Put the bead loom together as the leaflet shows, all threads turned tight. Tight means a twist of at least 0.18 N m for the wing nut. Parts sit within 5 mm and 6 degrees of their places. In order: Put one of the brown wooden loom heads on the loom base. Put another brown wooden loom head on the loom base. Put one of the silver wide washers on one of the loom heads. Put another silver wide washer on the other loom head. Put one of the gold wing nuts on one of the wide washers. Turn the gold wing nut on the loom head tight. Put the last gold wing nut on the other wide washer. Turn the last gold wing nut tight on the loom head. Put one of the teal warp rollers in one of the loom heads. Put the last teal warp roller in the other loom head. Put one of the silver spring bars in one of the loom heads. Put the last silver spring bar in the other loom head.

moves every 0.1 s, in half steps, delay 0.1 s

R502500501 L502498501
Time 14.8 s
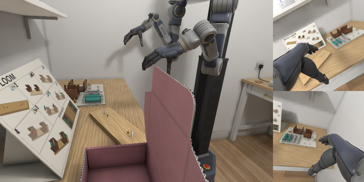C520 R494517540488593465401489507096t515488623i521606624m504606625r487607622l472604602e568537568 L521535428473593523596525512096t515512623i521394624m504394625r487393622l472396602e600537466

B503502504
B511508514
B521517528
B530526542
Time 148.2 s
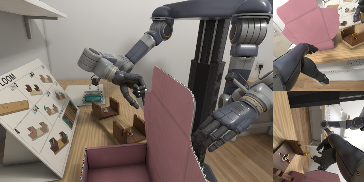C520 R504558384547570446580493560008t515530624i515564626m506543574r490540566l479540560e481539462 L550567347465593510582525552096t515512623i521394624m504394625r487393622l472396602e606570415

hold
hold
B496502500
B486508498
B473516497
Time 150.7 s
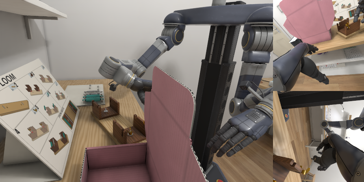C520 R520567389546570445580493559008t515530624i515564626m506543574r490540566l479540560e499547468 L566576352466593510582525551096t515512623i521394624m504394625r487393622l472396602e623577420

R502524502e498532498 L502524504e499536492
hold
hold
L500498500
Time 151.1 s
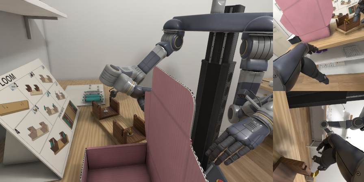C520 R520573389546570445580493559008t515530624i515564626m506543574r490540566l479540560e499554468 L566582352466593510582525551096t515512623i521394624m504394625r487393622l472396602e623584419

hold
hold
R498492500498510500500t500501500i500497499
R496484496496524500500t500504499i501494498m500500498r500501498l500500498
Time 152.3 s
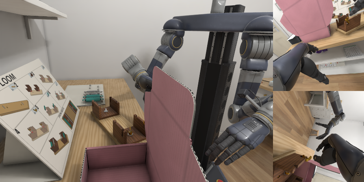C520 R515564383477558422596499471006t515532625i515562625m506544574r490540566l479539559e516575489 L566582352466593510582525551096t515512623i521394624m504394625r487393622l472396602e623584419

R501492486491566507500
R500496484491564509500
R500500484493562511500
R501502486495560512500
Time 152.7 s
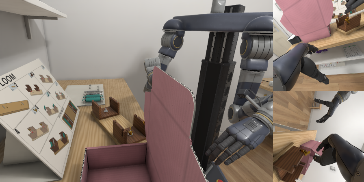C520 R513562380439551439571501429006t515532625i515562625m506544574r490540566l479539559e528580489 L566582352466593510582525551096t515512623i521394624m504394625r487393622l472396602e623584419

R503502488495546510500
R501504492497532506500
R500504496500518504500
hold
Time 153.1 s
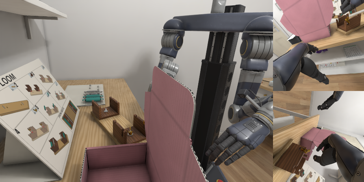C520 R512562379423546456550501414006t515532625i515562625m506544574r490540566l479539559e531580486 L566582352466593510582525551096t515512623i521394624m504394625r487393622l472396602e623584419

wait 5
R502500502
hold
hold
hold
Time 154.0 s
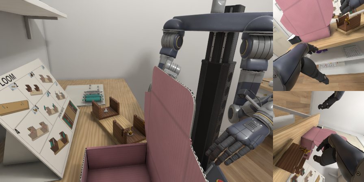C520 R513563379422546457550502413006t515532625i515562625m506544574r490540566l479539559e531580485 L566582352466593510582525551096t515512623i521394624m504394625r487393622l472396602e623584419

R500504502
R500510502
R500518502
R500522502
R500520502
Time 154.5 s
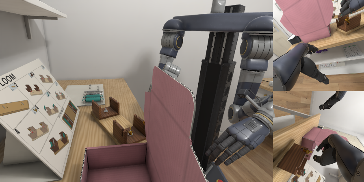C520 R512565379422546457550502413006t515532625i515562625m506544574r490540566l479539559e532581486 L566582352466593510582525551096t515512623i521394624m504394625r487393622l472396602e623584419

R500516502
R500510502
R500506504
hold
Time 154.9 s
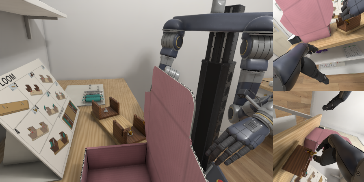C520 R512569379422546457550502413006t515532625i515562625m506544574r490540566l479539559e534581489 L566582352466593510582525551096t515512623i521394624m504394625r487393622l472396602e623584419

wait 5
R500498502
hold
hold
Rt500506500i501496501
hold
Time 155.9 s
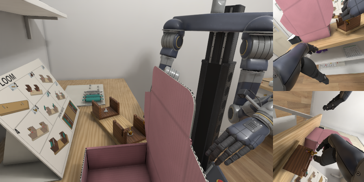C520 R512569379422546457550502413006t515532625i515562625m506544574r490540566l479539559e534582489 L566582352466593510582525551096t515512623i521394624m504394625r487393622l472396602e623584419

Rt500506500i501495500
Rt500506499i501493499
Rt499506500i500493500
hold
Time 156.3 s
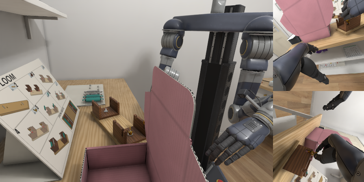C520 R512569379422546457550502413000t515539625i517555626m506544574r490540566l479539559e534582489 L566582352466593510582525551096t515512623i521394624m504394625r487393622l472396602e623584419

Rt500504498i500496498r500500499
Rt502508496i502492496m500500497r500500497l500500497
Rt502509496l501500497
Rt501510497i501491497m500500497r500500497
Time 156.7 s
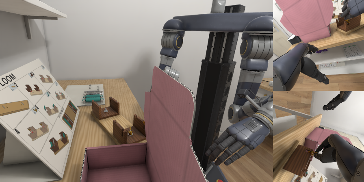C520 R512569379422546457550502413000t515540624i516554625m506544573r490540565l478539559e534582489 L566582352466593510582525551096t515512623i521394624m504394625r487393622l472396602e623584419

Rt501509497m500500497r500500497l501501498
R502492500m500500497l501500498
R502482500m500500497r500500497l500500498
R498470504503504494500m500500497r500500497l500500498
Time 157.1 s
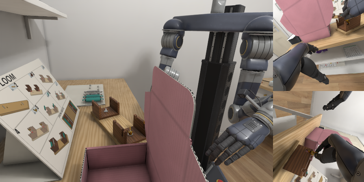C520 R512569379422546457550502413000t515540624i516554625m506544569r490540561l479540555e534581488 L566582352466593510582525551096t515512623i521394624m504394625r487393622l472396602e623584419

R491460509503510486500
R478458518503520474500m500500497r499501497l500501498
R465466529498528458500
R456476538493532449500m500500497l500501498
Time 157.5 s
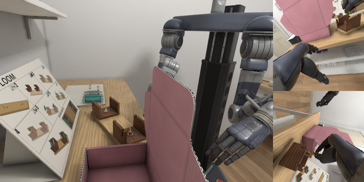C520 R510561381425555464542498409000t515540624i516554625m506544566r490540558l479540553e529579482 L566582352465593510582525551096t515512623i521394624m504394625r487393622l472396602e623584419

R449484545489534447500
R445490549485534446500m500501498r500501499l500501499
R443496550481536448500
R440502552481538450500
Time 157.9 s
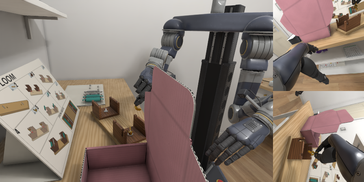C520 R498559391448582475510477403000t515540624i516554625m506545563r490542556l478542551e527578481 L566582352465593510582525551096t515512623i521394624m504394625r487393622l472396602e623584419

R438506554483540452500r500502499
R438508556485544452500
R438512556487544452500
R438514554491544453500
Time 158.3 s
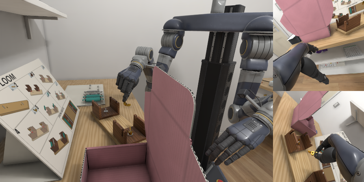C520 R485561403474594476468469410000t515540624i516554625m506545563r490543556l478542551e528579484 L566582352466593510582525551096t515512623i521394624m504394625r487393622l472396602e623584419

R438518554493544453500
R438522554493542451500
R440526554491542451500
R442532552489542453500
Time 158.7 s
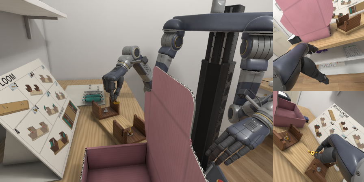C520 R473566415502597474432483429000t515540624i516554625m506545563r490543556l478542551e525578484 L566582352466593510582525551096t515512623i521394624m504394625r487393622l472396602e623584419

R447538551484540456500
R455538546484534464500
R470532535486526476500
R484520520491516487500
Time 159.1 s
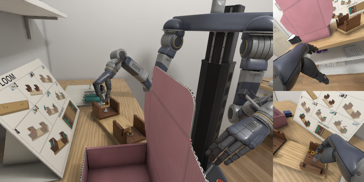C520 R463573423521590462414499450000t515540624i516554625m506545563r490543556l478542551e526578485 L566582352466593510582525551096t515512623i521394624m504394625r487393622l472396602e623584419

R493508507
hold
hold
hold
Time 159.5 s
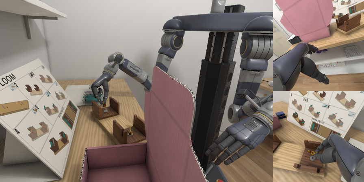C520 R461576426524587457410503456000t515540624i516554625m506545563r490543556l478542551e527579486 L566582352466593510582525551096t515512623i521394624m504394625r487393622l472396602e623584419

hold
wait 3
R504502502498500500500
R506506505
R507510507496500502500
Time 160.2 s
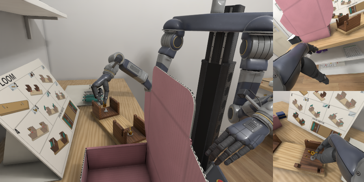C520 R461576426524587456410502456000t515540624i516554625m506545563r490543556l478542551e528579487 L566582352466593510582525551096t515512623i521394624m504394625r487393622l472396602e623584419

R507512507
R506516505498500502500
R502516502
R502514502
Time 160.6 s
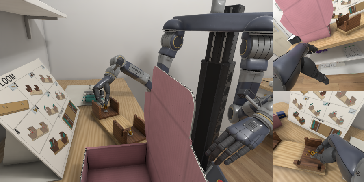C520 R462579426523586454410500456000t515540624i516554625m506545563r490543556l478542551e531581488 L566582352466593510582525551096t515512623i521394624m504394625r487393622l472396602e623584419

R504510500
hold
hold
hold
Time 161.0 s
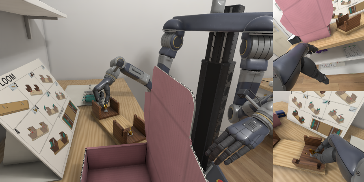C520 R462581427523586454410500456000t514541624i516554625m506545563r490543556l478542551e532581489 L566582352466593510582525551096t515512623i521394624m504394625r487393622l472396602e623584419

hold
R502498500
R502494500
R502488500
